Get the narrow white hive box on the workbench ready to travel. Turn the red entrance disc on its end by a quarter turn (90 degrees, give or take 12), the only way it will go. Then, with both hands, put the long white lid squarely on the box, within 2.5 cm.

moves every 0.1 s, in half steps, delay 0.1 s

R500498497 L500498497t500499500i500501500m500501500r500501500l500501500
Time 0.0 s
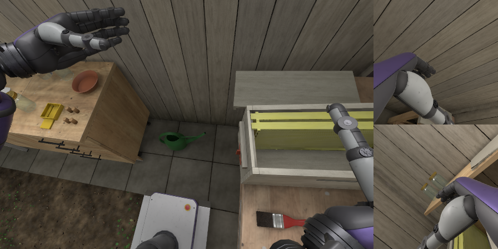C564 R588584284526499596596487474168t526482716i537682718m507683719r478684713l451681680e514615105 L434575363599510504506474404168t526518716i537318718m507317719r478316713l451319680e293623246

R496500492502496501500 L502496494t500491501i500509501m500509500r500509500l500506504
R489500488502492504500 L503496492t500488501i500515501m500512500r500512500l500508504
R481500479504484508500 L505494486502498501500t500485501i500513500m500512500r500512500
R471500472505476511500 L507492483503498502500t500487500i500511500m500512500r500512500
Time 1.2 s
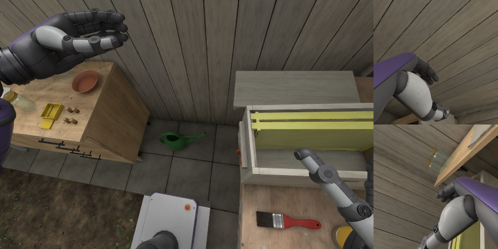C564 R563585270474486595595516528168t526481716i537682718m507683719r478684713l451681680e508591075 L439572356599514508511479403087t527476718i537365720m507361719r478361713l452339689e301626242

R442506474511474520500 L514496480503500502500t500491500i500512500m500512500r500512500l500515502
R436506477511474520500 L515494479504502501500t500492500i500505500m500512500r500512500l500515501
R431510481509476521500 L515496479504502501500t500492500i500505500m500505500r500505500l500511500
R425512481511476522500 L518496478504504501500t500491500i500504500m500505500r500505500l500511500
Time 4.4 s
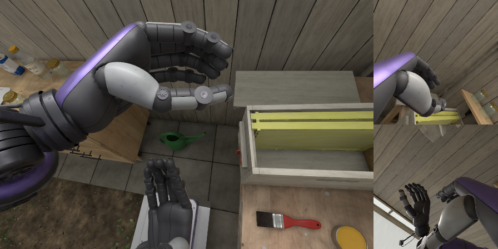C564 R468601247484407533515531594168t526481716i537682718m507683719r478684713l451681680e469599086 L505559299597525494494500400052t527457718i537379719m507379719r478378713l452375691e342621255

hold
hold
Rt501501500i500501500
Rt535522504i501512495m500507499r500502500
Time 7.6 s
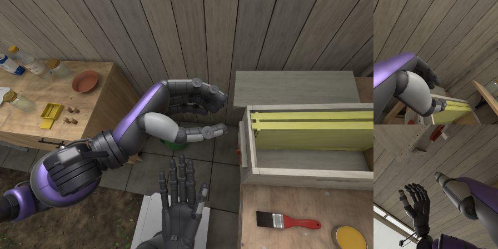C564 R468640247484407534515531594049t597682630i546746676m508768679r469753670l431711655e468636087 L505597299597525494494500400052t527457718i537379719m507379719r478378713l452375691e341658255

R498540499e501554516 L500540497e497534515
R498540499e501554516 L500538497e497534515
R500540497e501554516 L501540496e496536512
R500540497e500554514 L501540496e496536512
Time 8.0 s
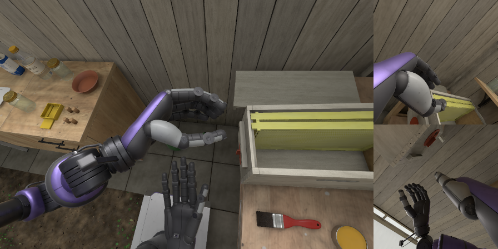C564 R468650247484407534515531594049t597682630i546746676m508768679r469753670l431711655e468645087 L505608298597526494494500400052t527457718i537379719m507379719r478378713l452375691e341668255

R500540497e501552513 L501540496e498536513
R500542497e501554516 L500540497e496536512
R500540497e501552516 L500540497e496536512
R500538497e501552513 L500538497e498536513
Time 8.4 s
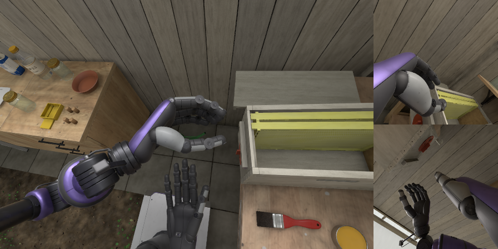C564 R468659247484407534515531594049t597682630i546746676m508768679r469753670l431711655e468654087 L505617299597525494494500400052t527457718i537379719m507379719r478378713l452375691e341677255

R500540497e500552514 L501540496e498538513
R500540497e501552513 L501540496e498536513
R500540497e501552516 L500542497e498538510
R498538499e501552513 L500540497e499536512
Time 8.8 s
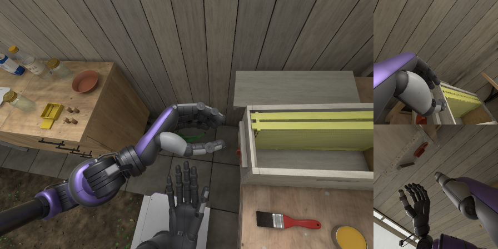C564 R468667247484407534515531594049t597682630i546746676m508768679r469753670l431711655e468663087 L505625299597526495494500400052t527457718i537379719m507379719r478378713l452375691e341686255

R498540499e501552513 L500540497e498538513
R501540498e501552513 L501538496e498538513
R501544498e501552516 L501544496e498538510
R500542497e502552514 L500542497e497538508
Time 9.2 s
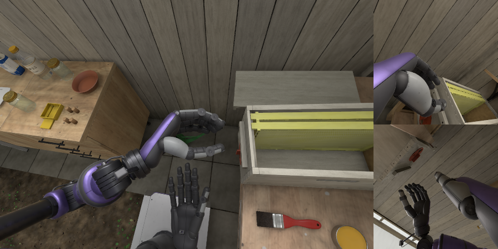C564 R468677247484407534515531594049t597682630i546746676m508768679r469753670l431711655e468672088 L505634298597526495494500400052t527457718i537379719m507379719r478378713l452375691e342696255

R500540497e501550513 L500540497e498538510
R498540499e501550513 L500538497e498538513
R498540499e501550513 L501540496e499538512
R500540497e501550513 L501540496e499538512
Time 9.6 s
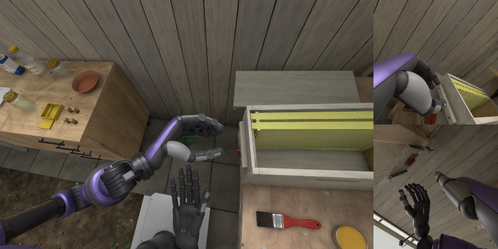C564 R468686247484407534515531594049t597682630i546746676m508768679r469753670l431711655e469681088 L505643298597526495494500400052t527457718i537379719m507379719r478378713l452375691e342705255

R500540497e502548511 L500538497e499538512
R501540498e502548511 L500538497e499538512
R500538500e501548513 L500538497e499538512
R498536499e500548510 L501536496e501538513
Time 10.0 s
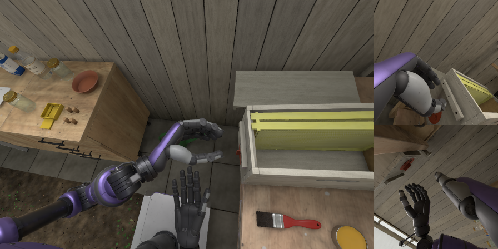C564 R468695247484407534515531594049t597682630i546746676m508768679r469753670l431711655e469690089 L505652298596526495494500400052t527457718i537379719m507379719r478378713l452375691e342715255

R500530497e501546508 L501530498e505536518
R500524497e501538508 L501524498e501526523
R500516497e500528510 L501516496e490508535
R500510497e499520512 L499508494e483494542
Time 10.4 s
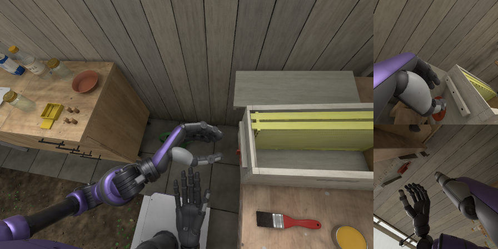C564 R468700247484407533515531594049t597682630i546746676m508768679r469753670l431711655e469696088 L505658298597525495495500400052t527457718i537379719m507379719r478378713l452375691e343721258

Le484488540
hold
hold
hold
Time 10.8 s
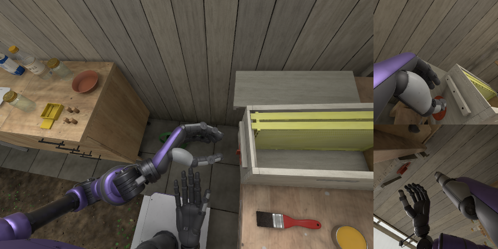C564 R468701247484407534515531594049t597682630i546746676m508768679r469753670l431711655e469697088 L505658298597525495494500400052t527457718i537379719m507379719r478378713l452375691e342720262

hold
R498504499 L500504497
R500514497e502522511 L500514497e492508511
R500530497e502538511 L501532498e495526511
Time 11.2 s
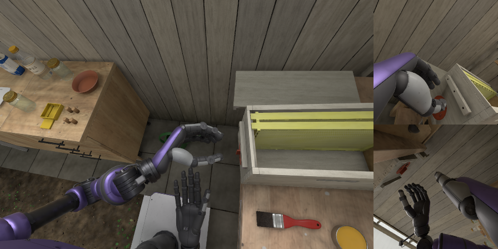C564 R468702247484407534515531594049t597682630i546746676m508768679r469753670l431711655e469698088 L505659298597526494494500400052t527457718i537379719m507379719r478378713l452375691e341721262

R501544498e501548513 L501546498e495542507
R501552498e501554516 L501552498e493548500
R498550499500500500500e501552516 L500550497498500499500e493546500
R498542499e501548513 L500544497e497542505
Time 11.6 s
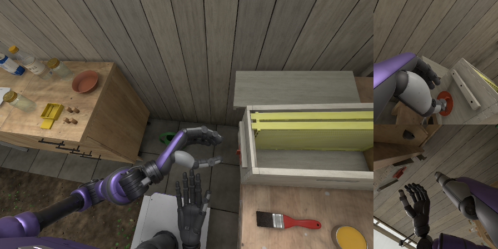C564 R468715247484407534515532594049t597682630i546746676m508769679r469753670l431711655e469707089 L505672299597526494494499400052t527457718i537379719m507379719r478378713l452375691e341732261

R498538499e501546513 L500538497e497540508
R500538497e501546513 L500536497e499540509
R501536498e502546511 L500534497e500540510
R500528500e501542508 L500526497502500501500e506536516
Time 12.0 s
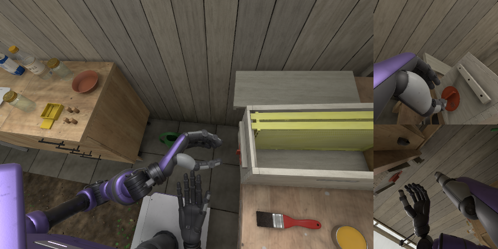C564 R468722247484407534515532594049t597682630i546746676m508769679r469753670l431711655e469715090 L505680298597525494494499400052t527457718i537379719m507379719r478378713l452375691e342741261

Re501530508 Le505522518
hold
hold
R500502497500500500500
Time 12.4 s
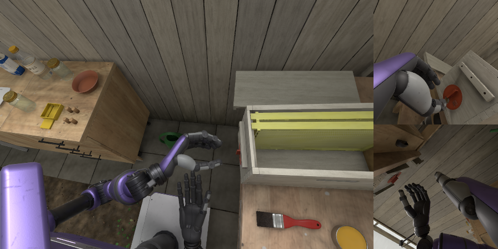C564 R468723247484407534515531594049t597682630i546746676m508769679r469753670l431711655e469717090 L505681298596526495494500400052t527457718i537379719m507379719r478378713l452375691e343744262

hold
Lt500498500i500502500m500502500r500502500l500503500
L511500498t500495500i500504500m500505500r500505500l500505500
L526502498i500504500l500505500e506486526
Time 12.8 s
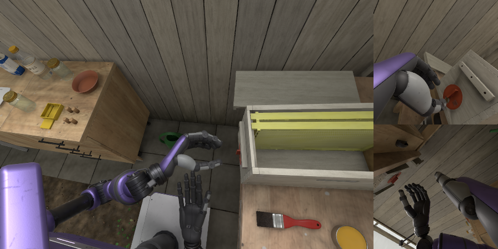C564 R468723247484407534515531594049t597682630i546746676m508769679r469753670l431711655e469717090 L507681299596526494494500400046t527454718i537382719m507382719r478382713l452379691e344744262

L543504498t500496500i500504500m500505500r500505500l500505500e506468558
L553504498500502500500t500496500i500504500m500505500r500505500l500506500e508454579
L551502497500502500500i500504500r500505500l500506500e511450579
L541502497t499496500i500504500m500505500r500505500l500506500e508454569
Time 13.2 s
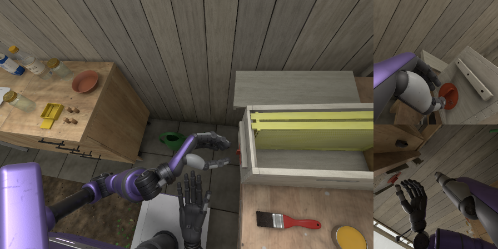C564 R468723247484407534515532594049t597682630i546746676m508769679r469753670l431711655e469717090 L517682299597525494494500400037t527450718i536386719m507388719r478387713l451385691e348736275

L527500497t499496500i500504500m500505500r500505500l500506500e504462554
L517500497t500496500i500504500m500505500r500505500l500506500e500470542
L510498497t500496500i500504500m500505500r500505500l500506500e494474537
L502498497t500496500i500505500m500505500r500505500l501506500e487476535
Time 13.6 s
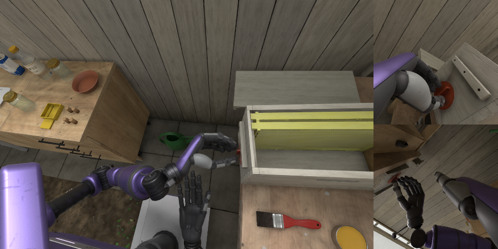C564 R468723247484407534515532594049t597682630i546746676m508769679r469753670l431711655e469717090 L521682298597525494494500400026t526445718i536391719m507394719r478394713l451393691e350730283

Lt500496500i500505500m500505500r500505500l501506500e487484525
Lt500496500i500505500m500505500r500505500l500506500
Lt500496500i500505500m500505500r500505500l500506500
Lt500495500i500505500m500505500r500505500l500506500
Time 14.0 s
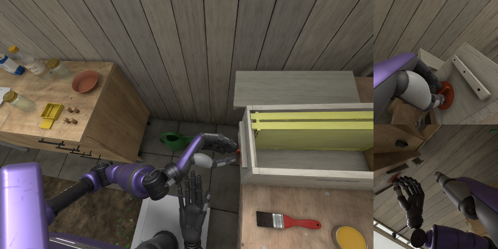C564 R468723247484407534515531594049t597682630i546746676m508769679r469753670l431711655e469717090 L521682299597525494494500400014t527440718i536398719m507401719r478400713l452401691e349728285

Lt500495500i500505500m500505500r500505500
Lt500495500i500505500m500505500r500505500
Lt500495500i500505500m500505500r500505500
Lt499495500i500505500r500503500
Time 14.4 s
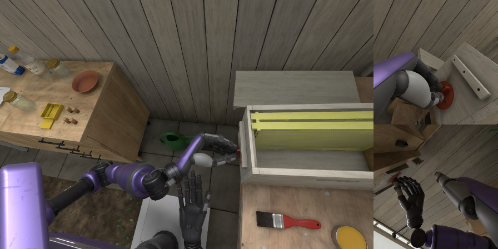C564 R468723247484407534515531594049t597682630i546746676m508769679r469753670l431711655e469717090 L521682299596526494494500400001t527434718i537404720m507408719r478407713l452405691e349728285

L501500496510500500500t500496499i500502499m500500499r500504500l500502500
L502500494523500499500t501483494i500508496m500503498
L501500491531500497500t503471488i499515493m500506496e476498510
L500500493534500497500t504466486i498520492m500508496e472498512
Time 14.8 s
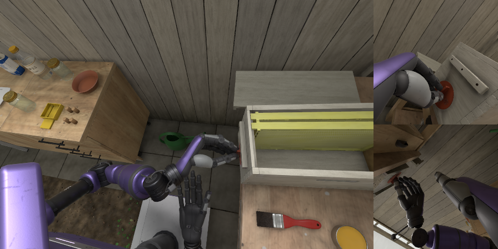C564 R468723247484407534515531594049t597682630i546746676m508769679r469753670l431711655e469717090 L521682298597526498494515401000t526429716i537404719m507409718r478411713l452407691e347729286

L500500493536500498500t504470488
L504502491536502498500t504478491i499517494m501506497l500501500e473500508
L504502491535502495500t504483493i500515494m501505498e474500506
L504504491535502495500t504487496i500512496m500504499e475500504
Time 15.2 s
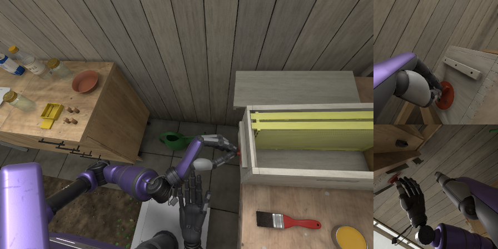C564 R468723247484407534515531594049t597682630i546746676m508769679r469753670l431711655e469717090 L521682298597524505494541409000t525422714i537405719m507410718r478411713l452408691e341729287

L505504489534502497500t503491497i499510496m500503499e478500504
L504504488534502497500t502495498i499508497m500502499r500501500e480500503
L505506489534502497500t502499500i499506498m500502500e480500503
L505506489536502498500t501504501i499504499m500501500e483498503
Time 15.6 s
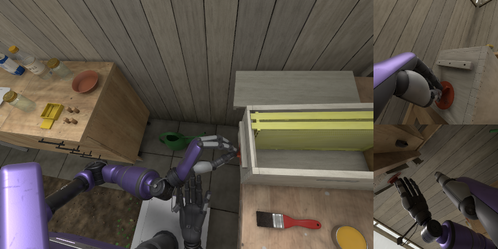C564 R468723247484407534515531594049t597682630i546746676m508769679r469753670l431711655e469717090 L521682297597519512496567426000t525423714i537405719m507409719r478411713l452408691e337729288

L505506489536502498500t501504502m501500500e485498504
L505508489534502497500e487498505
L504508491534502497500e487494508
L506508492533502499500i500504499m499501500e489490512
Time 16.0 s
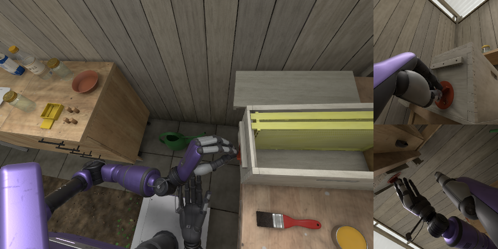C564 R468723247484407534515531594049t597682630i546746676m508769679r469753670l431711655e469717090 L521683297598513517497585448000t525425716i537405720m508408719r478412713l452408691e334729289

L506508492534502500500e492486519
L506510492534502500500e493480524
L506510492534502500500e495474531
L506510492534502500500e498466538
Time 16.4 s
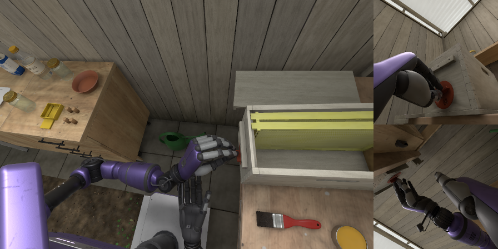C564 R468723247484407534515531594049t597682630i546746676m508769679r469753670l431711655e469717090 L520683296598507520499596473000t525426716i537404720m506408720r478412713l452408691e332725293

L505510493534502500500
L506510495534504500500
L506510495530504502500
L506510495525502503500
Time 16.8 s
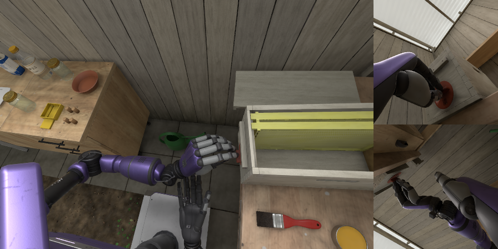C564 R468723247484407534515532594049t597682630i546746676m508769679r469753670l431711655e469717090 L520684296598499521501600498000t525426716i537404720m506407720r478412713l452408691e332718300

L505508493517502504500
Lm501503498
L506506495500502503500t502500500
hold
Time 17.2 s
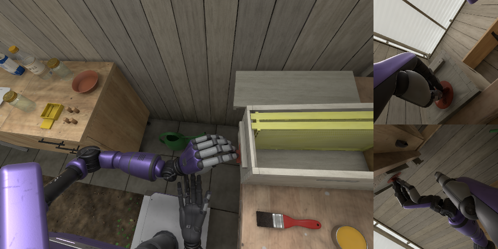C564 R468723247484407534515531594049t597682630i546746676m508769679r469753670l431711655e469717090 L521684296598499521501600503000t525426716i537404720m507406720r478412713l452408691e332715303

Lt502498499i500505498
L505506493498502503500i500506498m500504498
L505504493486502502500t501497499
L505502493473500503500m500505498
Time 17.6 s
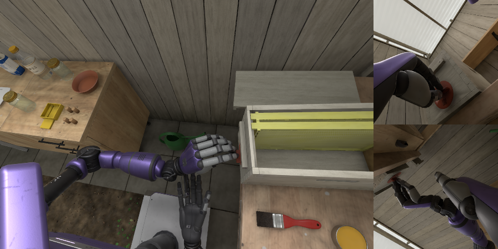C564 R468723247484407534515531594049t597682630i546746676m508769679r469753670l431711655e469717090 L521684296598500520500600499000t526426715i537405720m507406720r478412713l452408691e332716302

L505502493478500504500t502496499i499506498
L503504495490500503500t502495499i499506498
L505506496497500500500t502494498i499507497
Lt502494498m501507497
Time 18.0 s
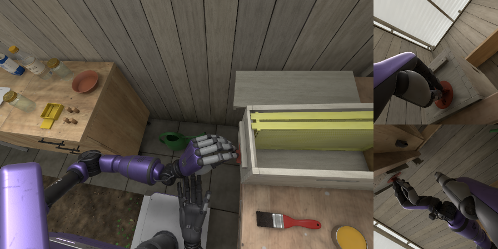C564 R468723247484407534515531594049t597682630i546746676m508769679r469753670l431711655e469717090 L521684296598503520499599488000t525424715i537405719m506405721r478412713l452408691e331720299

Lt502494498
Lt502503500i500500499m500499498r499492501l498493501
Lt501525503i500489500m500481500r500483501l497476502
Lt501538503i500471501m500474500r500464502l500461500
